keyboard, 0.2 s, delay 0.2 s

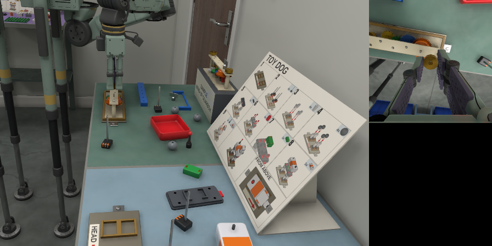R -179 375 948, 0 100 1, 35 1 -94, 24. Base. Camera 497, 5 46 89, 100 -10 0

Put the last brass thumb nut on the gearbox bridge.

> f8 s2 x24
